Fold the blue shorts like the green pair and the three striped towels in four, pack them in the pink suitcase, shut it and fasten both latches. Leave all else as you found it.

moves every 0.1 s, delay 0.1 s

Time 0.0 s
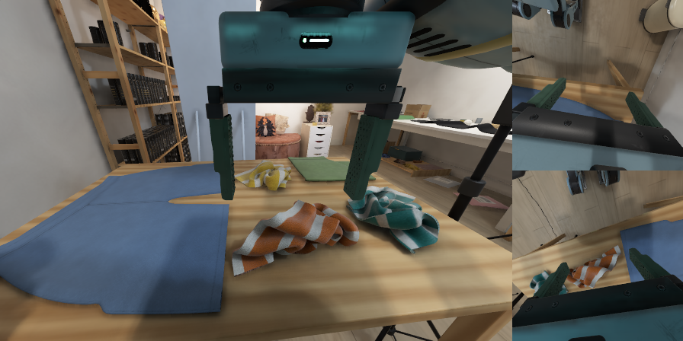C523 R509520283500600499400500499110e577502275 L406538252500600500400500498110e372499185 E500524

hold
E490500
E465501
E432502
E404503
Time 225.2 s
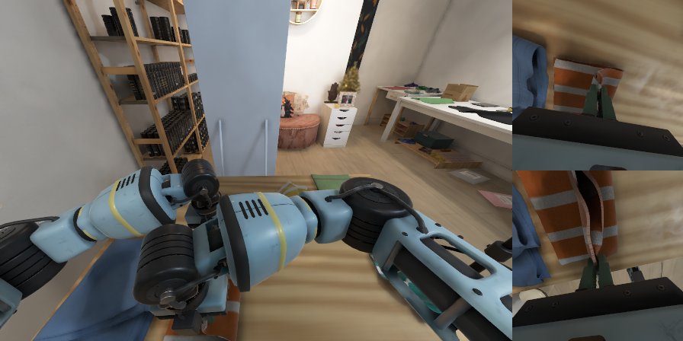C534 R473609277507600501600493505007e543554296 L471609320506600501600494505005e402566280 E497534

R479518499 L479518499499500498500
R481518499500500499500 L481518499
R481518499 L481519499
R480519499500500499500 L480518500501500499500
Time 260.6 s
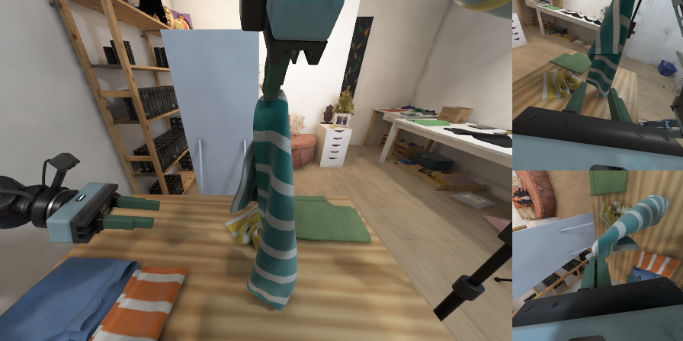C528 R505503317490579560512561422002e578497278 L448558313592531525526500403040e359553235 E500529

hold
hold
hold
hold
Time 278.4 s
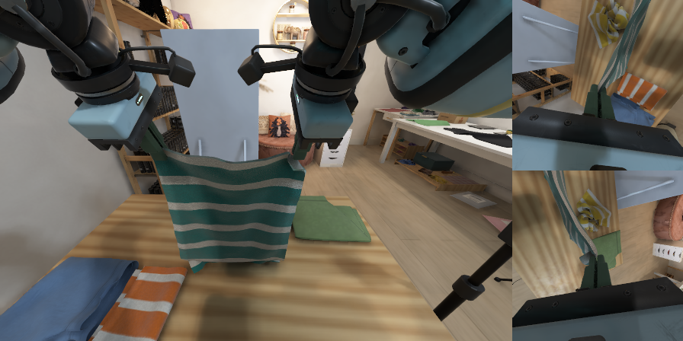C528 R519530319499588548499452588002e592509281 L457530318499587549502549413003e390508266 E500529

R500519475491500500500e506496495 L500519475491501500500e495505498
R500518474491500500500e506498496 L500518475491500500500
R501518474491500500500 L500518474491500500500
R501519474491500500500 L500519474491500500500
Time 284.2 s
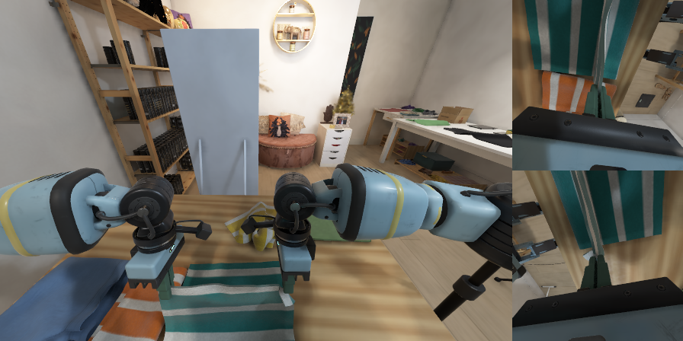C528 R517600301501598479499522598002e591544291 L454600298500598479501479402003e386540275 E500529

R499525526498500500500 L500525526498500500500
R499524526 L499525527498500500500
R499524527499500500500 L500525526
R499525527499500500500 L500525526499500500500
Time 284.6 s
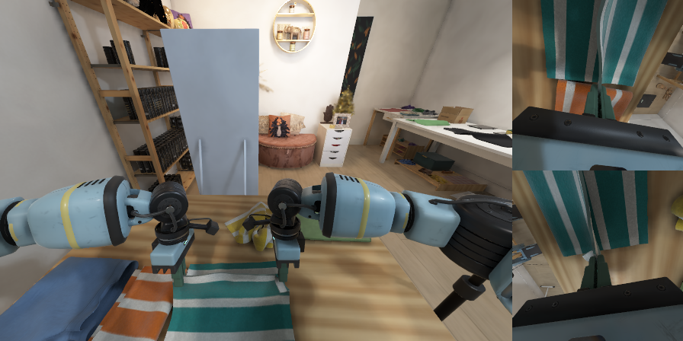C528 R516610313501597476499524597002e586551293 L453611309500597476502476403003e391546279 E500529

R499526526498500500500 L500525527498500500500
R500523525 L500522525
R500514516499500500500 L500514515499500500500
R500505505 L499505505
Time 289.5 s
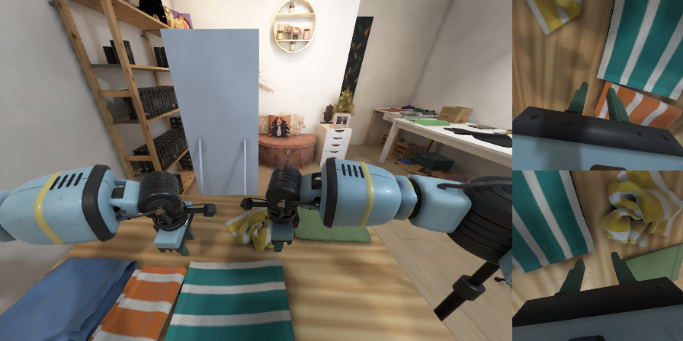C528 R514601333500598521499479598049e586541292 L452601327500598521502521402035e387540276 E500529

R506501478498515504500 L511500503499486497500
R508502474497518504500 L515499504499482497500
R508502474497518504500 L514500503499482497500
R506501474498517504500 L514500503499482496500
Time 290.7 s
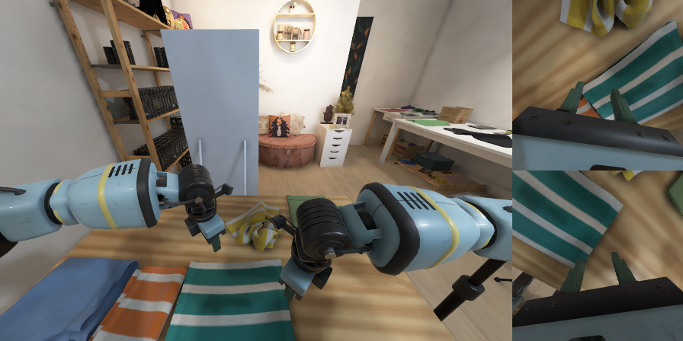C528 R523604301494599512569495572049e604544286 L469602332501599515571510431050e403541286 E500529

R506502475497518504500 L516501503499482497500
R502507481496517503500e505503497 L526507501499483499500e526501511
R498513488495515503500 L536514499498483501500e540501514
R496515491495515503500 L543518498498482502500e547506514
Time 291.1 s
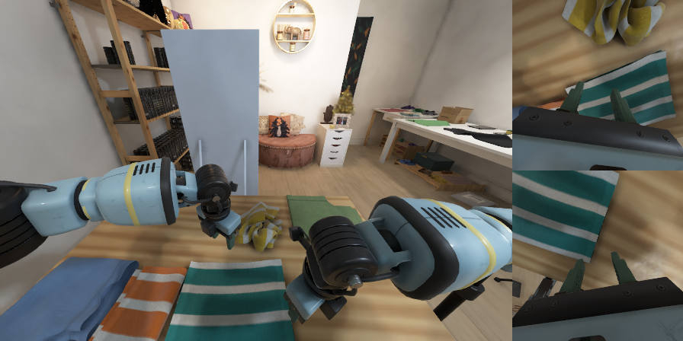C528 R525606293492599510584501554049e607545284 L478604333499599513586507449050e409542289 E500529

R496516491495515502500 L544517499498482503500
R495516491495515502500 L543518498498482503500
R495515491495515503500 L543517498498482503500
R496515491495515503500 L543518497498482502500
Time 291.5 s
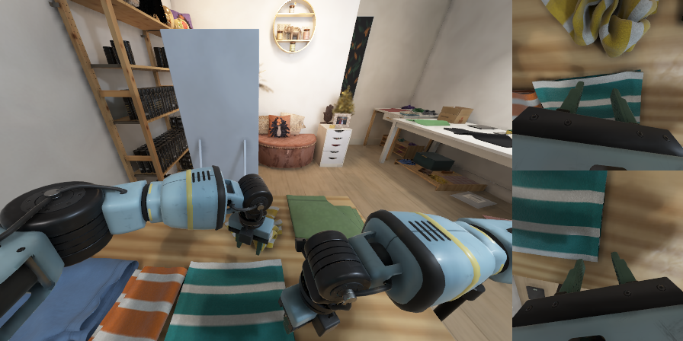C528 R523613289489599504595509531049e606551285 L498612332491599507597510477050e436547294 E500529

R496515491495515502500 L544518497498482502500
R496515491495515502500 L544517497498482503500
R495514491496515503500 L541515497498483503500
R498509495498509502500 L525510498499490501500
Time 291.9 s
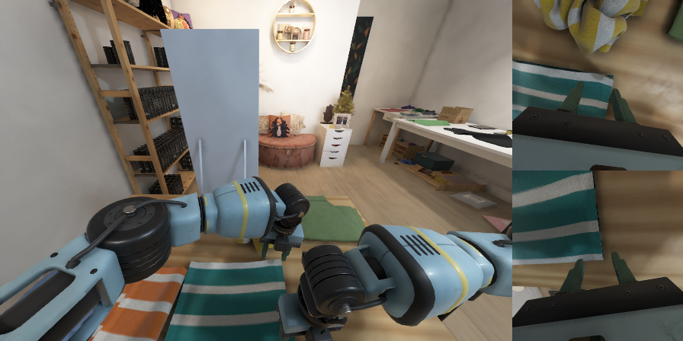C528 R521619285487599500599513511049e606556284 L515619331487599501599513500050e455552292 E500529

L508504500500496500500
R499500500
hold
hold
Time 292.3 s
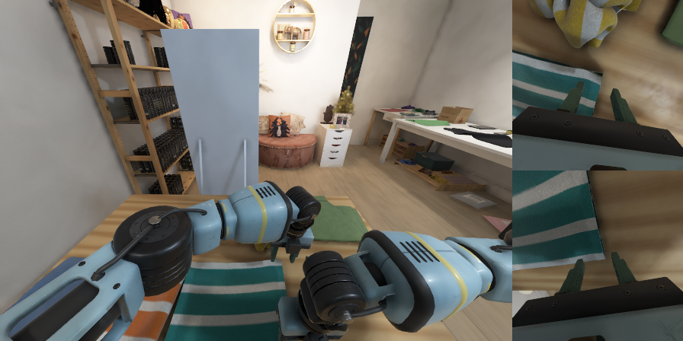C528 R521621285486599499599514506049e606558284 L519621331486599499599514506050e464554290 E500529

hold
R500513500e499504500 L499513502
R500525500e498511499 L498525503
R500525500e498513499 L499526501
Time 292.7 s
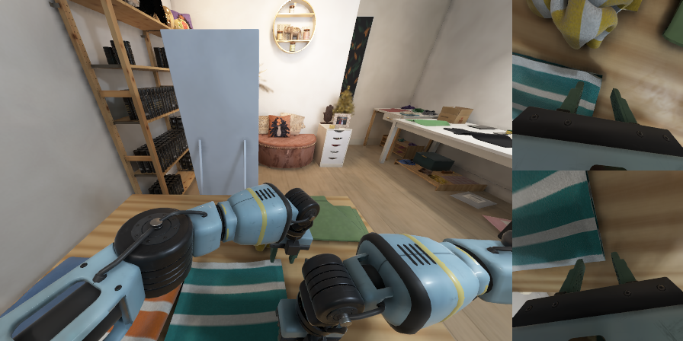C528 R521626285486599499599514506049e605560284 L519626332486599499599514506050e465557289 E500529

R500516500 L500516500
R500508500 L501508499
L500502500
R500501500
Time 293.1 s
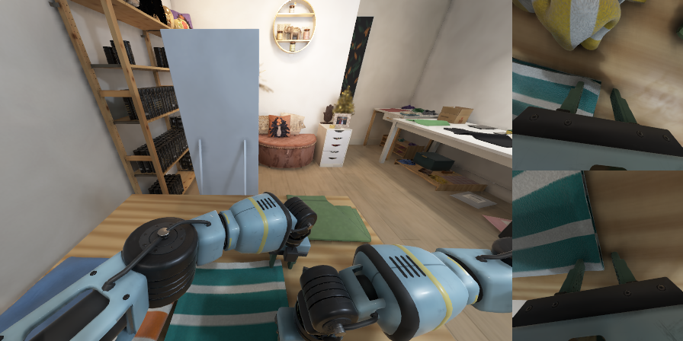C528 R521630285486599500599514506049e605563284 L519630332486599499599514506050e465559289 E500529

hold
hold
R497501500499500503488 L497502500500500503487
R494501500499500505500 L494501500500500505500
R494501500 L495502500500500505500
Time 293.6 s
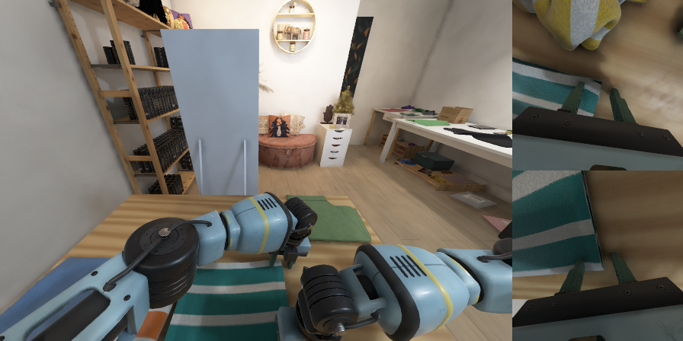C528 R520630285483599499598517506037e606563283 L518630332483599499598517506037e466559289 E500529

R497501500500500502500 L496501501
hold
hold
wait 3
L498502501e499507499
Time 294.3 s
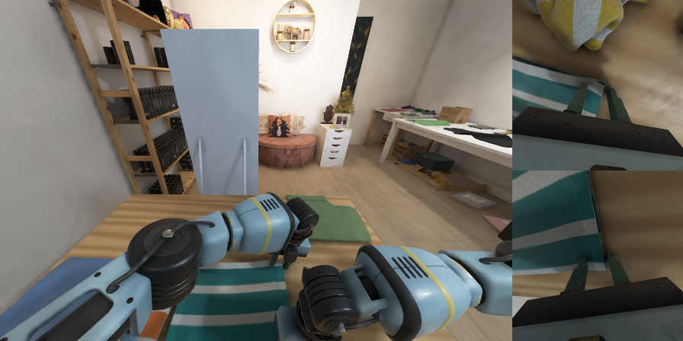C528 R519630285482598499598518506038e606564283 L517630332482598499598518506037e467559288 E500529

Le498511498
Le498514497
hold
R497501500500500503487 L497502500500500502488e502509498
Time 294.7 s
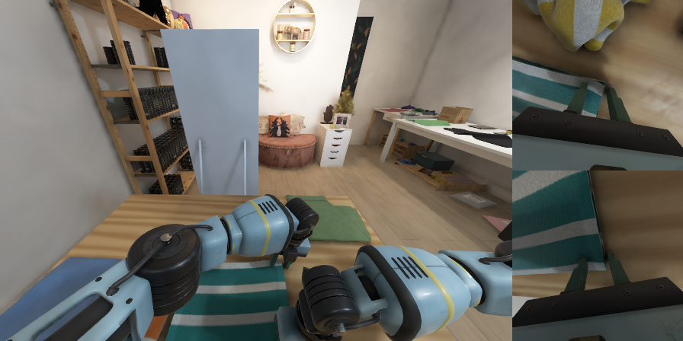C528 R519630285482598499598518506038e606564283 L517630332482598499598518506037e466564288 E500529

R494501500500500507500 L495502500500500506500e509506495
R493501500499500507500 L495501500500500507500
R496501500500500504500 L496501500
R498501500500500502500
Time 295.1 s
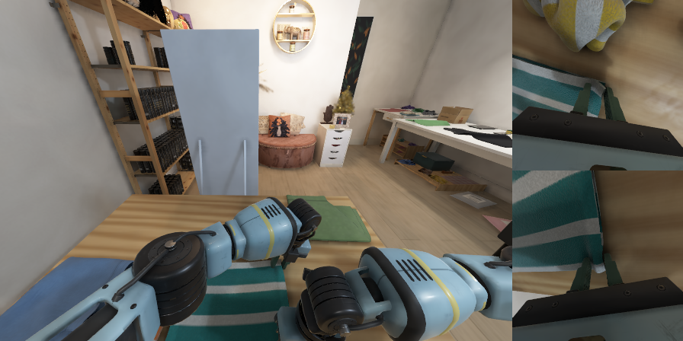C528 R517630284475597498597525506025e608565281 L516630332475597499597525506025e469565286 E500529

hold
hold
hold
hold
R496502500500500497490 L494503501500500498490
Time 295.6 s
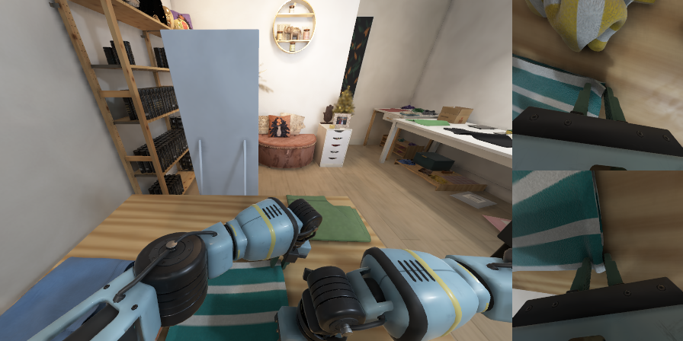C528 R518630284474597498596526506025e608565281 L516630332475597499597525506025e469565286 E500529

R493503500500500495490 L491503500500500496490
R494502501500500496491 L492503500500500497490
R498501500500500499492 L497502500499500499492
R501501500500500500494 L501502500499500500494
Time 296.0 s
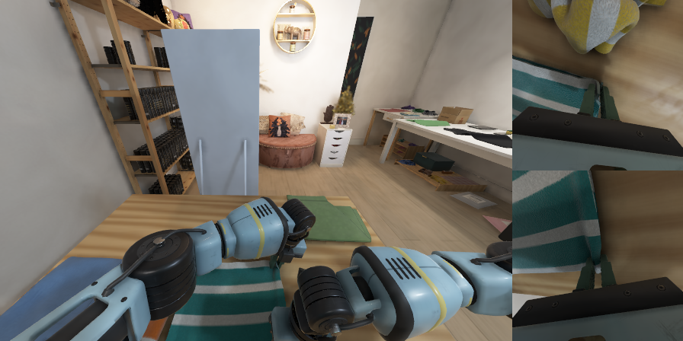C528 R516630284479598499598521506011e605565283 L514630332479598499598521506007e464566288 E500529

R501501500500500500494
R501502500500500499495
R501502500500500499495
R501501500500500500495
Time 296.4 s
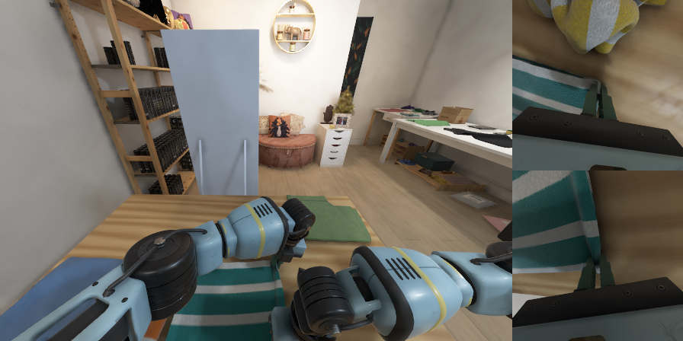C528 R516630284479598499598521506010e604565284 L514630332479598499597521506006e464565288 E500529

hold
hold
R501497500500503499500 L500498500500503499500
R502494500500505499500 L501494500500505499500
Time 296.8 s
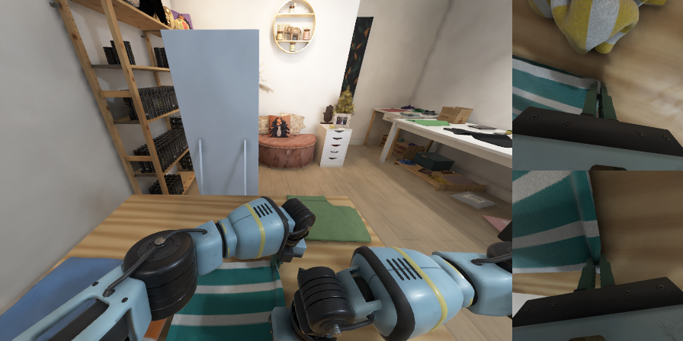C528 R516630284478598499597522505010e605565283 L514630332478598499598522505006e464565288 E500529

R506494500 L506494500500503499490
R511496500 L512496500
R514498500 L514498500
R513497500499500499500 L512497500
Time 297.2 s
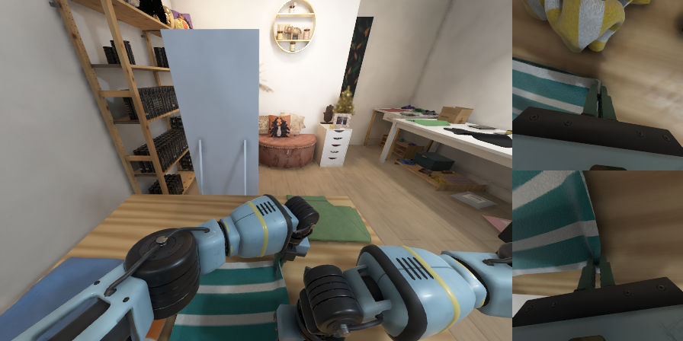C528 R519628284479598500598521502010e607564282 L517628332480598499598520502005e465564288 E500529

R505490500499500496500 L503490500501501496500
R495481500500500493500e482483514 L495481500500501493500
R488478500500500493500 L487478501500500493500
R486479500500500495500 L485479500500500495500
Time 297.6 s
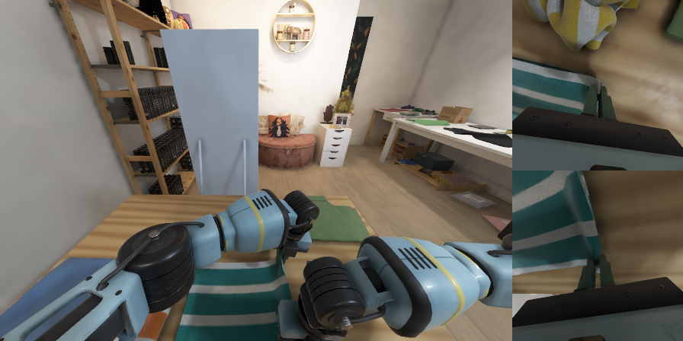C528 R519621284486599500599514502009e604558285 L516621332487599500599513501005e460561290 E500529

R486481500500500496500 L486481499500500497500
R486481500500500496500 L486480500499500497500
R486481500500500497500 L485480501499500497500
R485481500500501497500 L484481500500500496500
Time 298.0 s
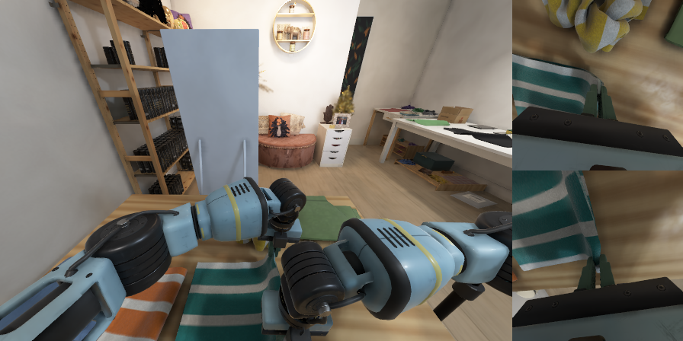C528 R513614284491600500600509502009e597554289 L511614332491600500600509501005e451559292 E500529

R480484501500501496500 L481485500500500495500
R476488501500500494500 L476488500500500494500
R473490500500500493500 L473490500499500494500
R473489500500500494500 L472490500499500494500
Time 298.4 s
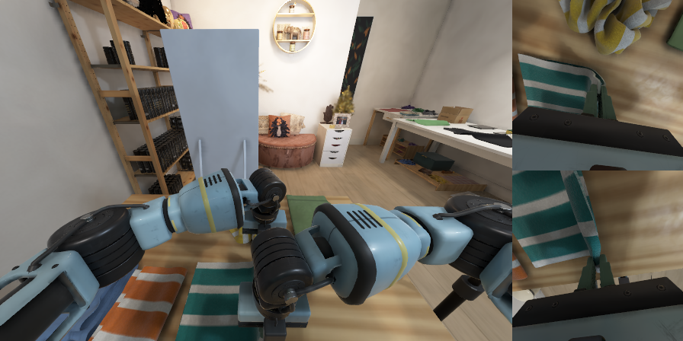C528 R503607284499600500600501501009e580549294 L500607331499600500600501502005e435557293 E500529

R473489500500500494500 L473490500500500494500
R476490501500500494500 L476490500500500494500
R484494500 L485494500
L495498501
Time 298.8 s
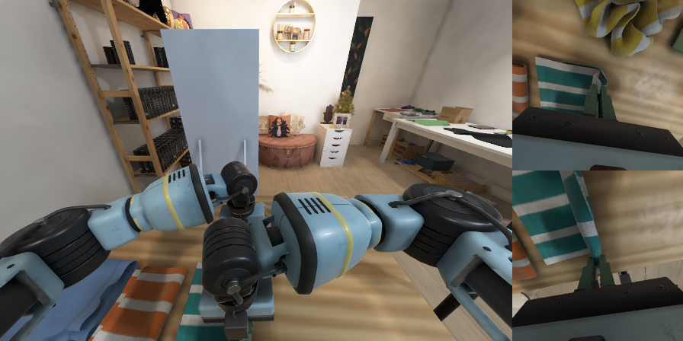C528 R493603284507600500600493502009e567546296 L491603331507600500600493502005e423557292 E500529

L501500500
hold
L500500500500500499500
hold
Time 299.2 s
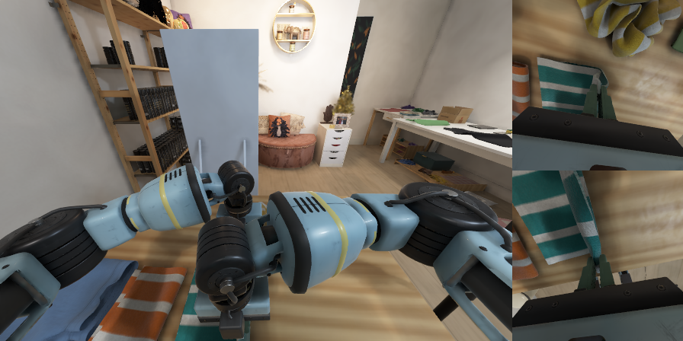C528 R493603284507600500600493501009e566546296 L491603331507600500600493502005e422557292 E500529

hold
hold
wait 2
R488506499e487499500 L488506499500500499500
R476512499500500499500 L476512498500500498500
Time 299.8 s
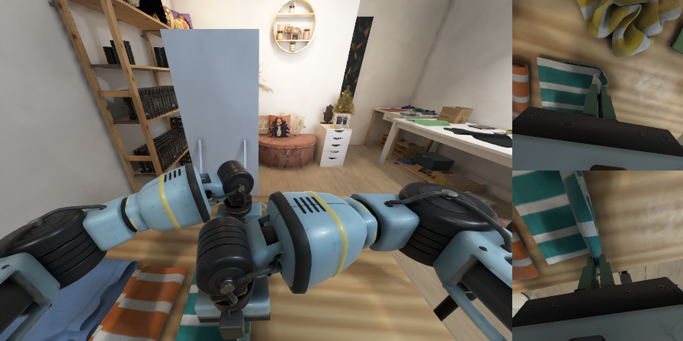C528 R493603284507600500600493501009e567546296 L491603331507600500600493502005e422557292 E500529

R470514498 L470515498500500497500
R470514498501500499500 L471514499500500497500
R472514498 L473514498500500497500
R473514498 L473514498
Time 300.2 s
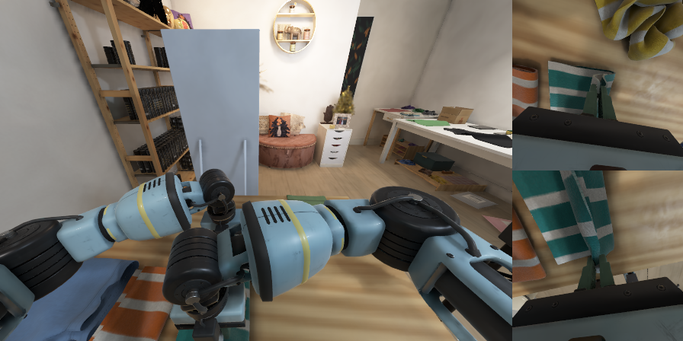C528 R482608283508600500600492502009e555548295 L480609330510599500599490502005e411561288 E500529

R475515498 L475516498500500498500
R478518498500500501500 L478517499500500497500
R481519498 L481519499500500497500
R481518498500500502500 L481518499500500497500
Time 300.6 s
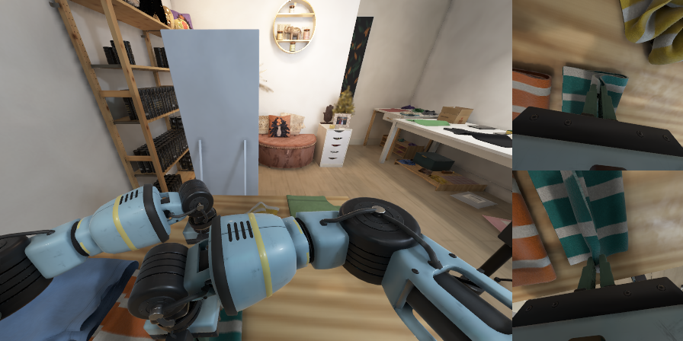C528 R470616282508600500600492502009e542554292 L468616329514599501599486502005e399566282 E500529

R481518498500500502500 L481518498500500497500
R482517498 L482517499
R489511499500500501500 L489511499500501499500
hold
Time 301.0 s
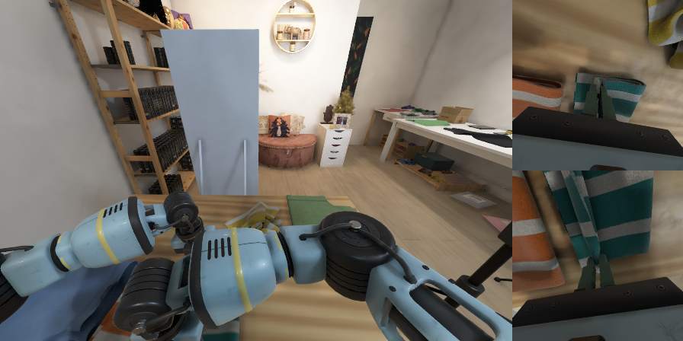C528 R463624281506600500600494502009e536558290 L460624329517599501599483502005e394569277 E500529

R500500500 L500500500
hold
hold
R498502499500500500518 L498502500500500506521
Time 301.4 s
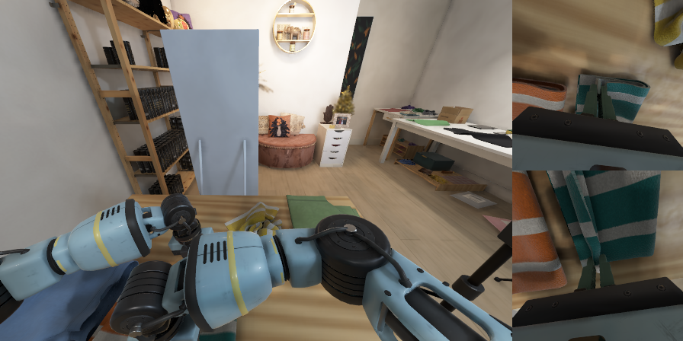C528 R462624281505600500600495502009e536558290 L460624329517599501599483501005e393569277 E500529

R496504500500500501500 L496504500500500512500
R493503500500500504500 L494503501500500513500
R490501500500501507500 L491501501500499511500
R488500500500501508500 L489501500500499509500
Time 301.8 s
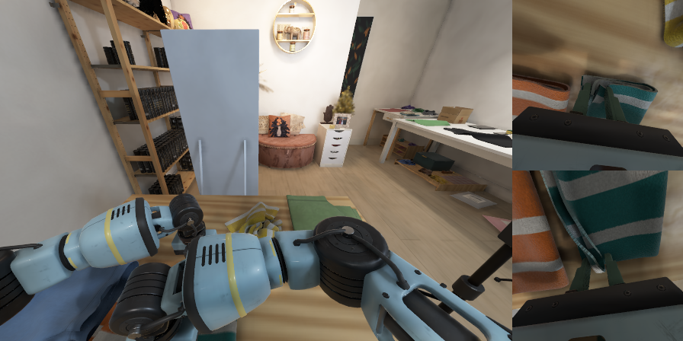C528 R461625281503600500600497502027e535559290 L458625329504600500600496501026e397568280 E500529

R488501500500500508500 L489501500500500508500
R488501500500500509500 L489501501500500509500
R490498500500500509500 L491498501500500509500
R496487500500500507500 L497487500500500506500
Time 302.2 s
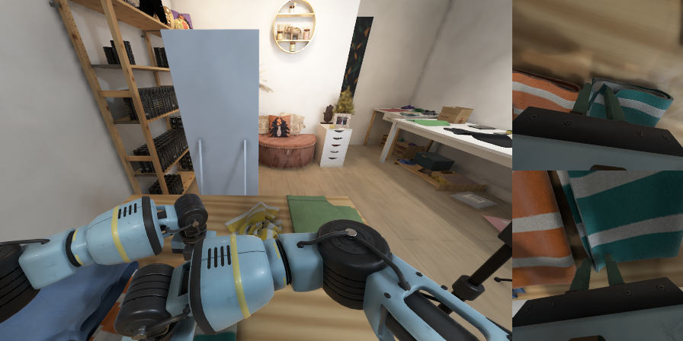C528 R455625281491600500600509501027e537561290 L454626329491600500600509502026e399566282 E500529

R501475500500500504500 L502475499500500504500
R504469500500500503500 L504469500500500503500
R505469500500500503500 L504469500500500503500
R505469501500500503500 L505469500500500503500e507479507
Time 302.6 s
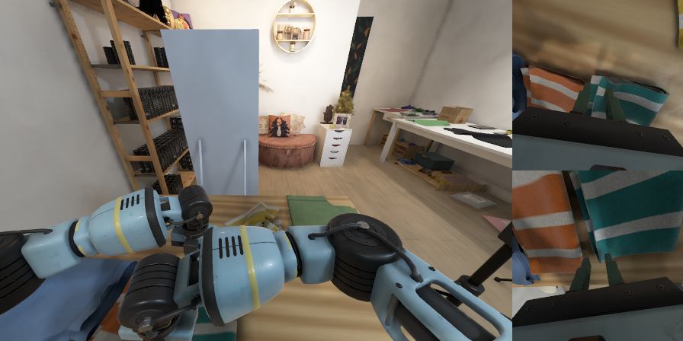C528 R455617281483599500599517501027e541558292 L453617329484599500599516502026e401562284 E500529

R504471501500500503500 L505471500500500503500e507473507
R503482500 L502481500e504480504
L500493500500500501500
R500500500
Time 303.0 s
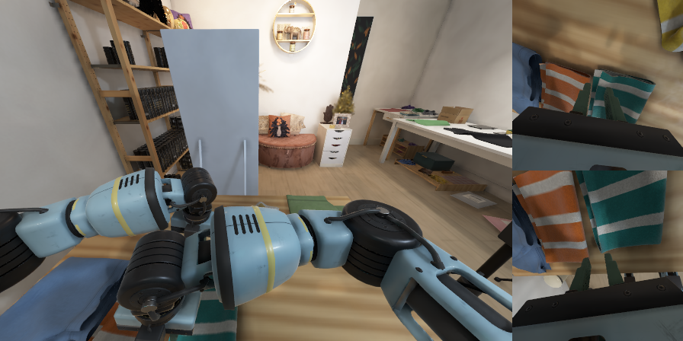C528 R457605281479598500598521501027e545553293 L455605329480598500598520502026e403553286 E500529

hold
hold
B500496500
B501490500
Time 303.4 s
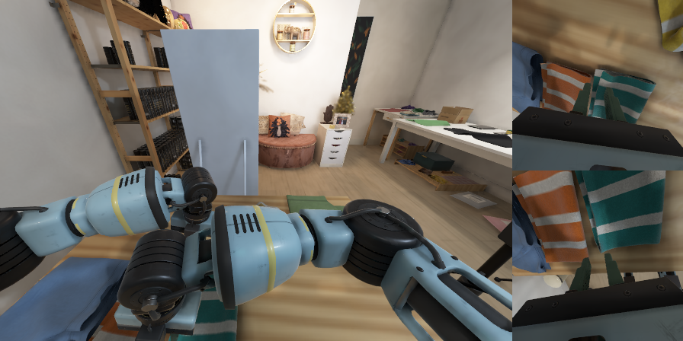C528 R457605281479598500598521501027e545553293 L455605329479598500598521502026e403553286 E500529

B502483500
B503477500
B504471500
B504468500
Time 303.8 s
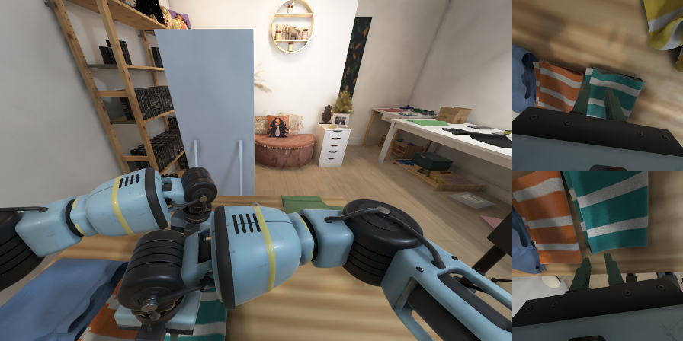C528 R457605281479598500598521501027e546553293 L455605329480598500598520502026e403553286 E500529

B504466500
B504466501
B504468501
B504472500
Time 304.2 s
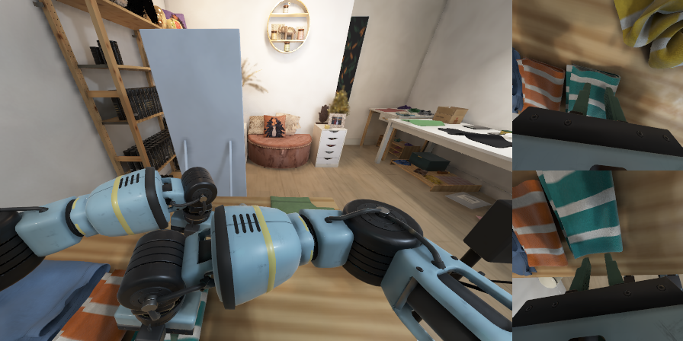C528 R457605281479598500598521501027e543553293 L455605329479598500598521502026e401553286 E500529

B504476500
B503481500
B501488500
hold
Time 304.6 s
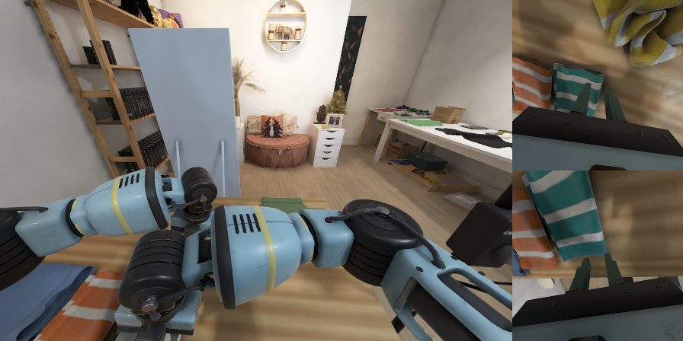C528 R457605281479598500598521501027e545552293 L455605328479598500598521502026e402553286 E500529

hold
hold
hold
hold
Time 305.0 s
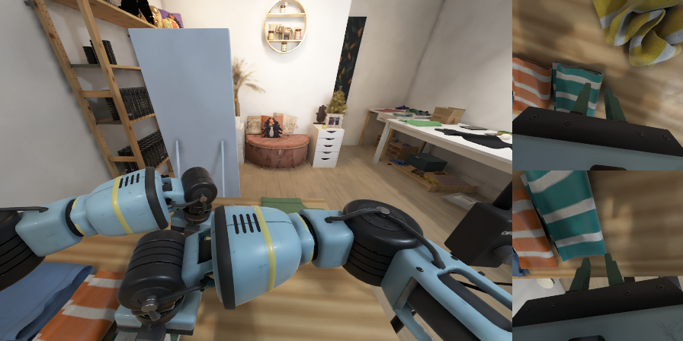C528 R457605281479598500598521501027e546553293 L455605329479598500598521502026e403553286 E500529

hold
hold
hold
E492497
E468488
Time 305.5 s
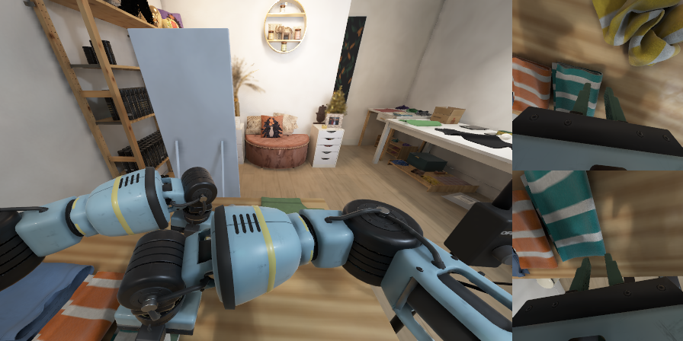C528 R457605281479598500598521501027e545553293 L455605329479598500598521502026e403553286 E500529

E436477
E408467
E398463
E408467
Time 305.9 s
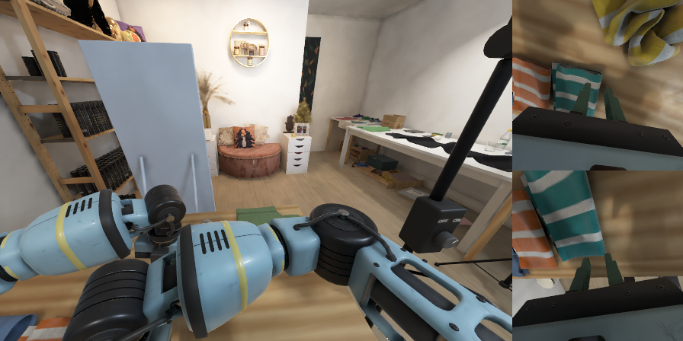C524 R446607270480598495595521522027e530554300 L434607316480598496595521522026e392555263 E488524

E437477
hold
hold
hold
